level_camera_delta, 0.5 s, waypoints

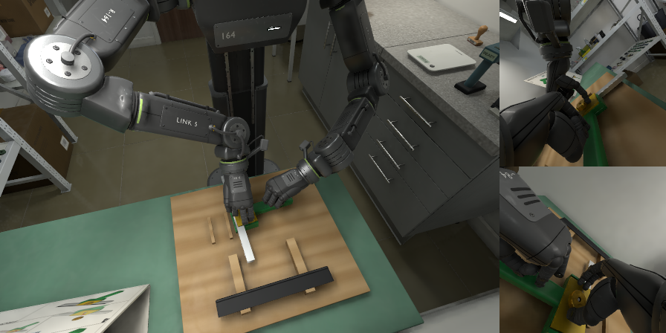R -23 563 300, 0 100 0, 17 0 -98, 38, tips 12 13 105, 20 63 105, 5 63 105, -8 34 55, -18 32 50. L 38 574 330, -33 93 -16, 85 37 37, 0, tips 18 -37 67, 14 -44 105, 5 -36 62, -9 -34 56, -19 -33 51. Base. Camera 613, -2 79 61, 100 2 0

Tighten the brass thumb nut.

R500500503500500500483t501515498i500494500m500494499r500500497l500500498 L500512503502500498500t500500500i501507497m501500500r500500500l501500501 B500500500
